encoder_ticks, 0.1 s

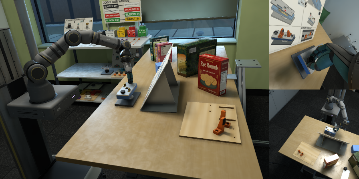R joints -51 53 -13 63 -24 81 119, 486 267 94, 0 0 -100, 34 -94 0, 18, tips 12 23 104, 20 54 105, 5 54 106. Torso joints 469. Base. Camera 892 -880 586, -29 86 -41, 96 28 -9
1469,2652,1901,2759,1777,2969,3402,18,12,23,104,20,54,105,5,54,106,469,0,0,2048

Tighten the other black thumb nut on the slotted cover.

1464,2641,1902,2781,1768,2949,3391,3,12,28,103,20,52,105,5,51,105,469,0,0,2048
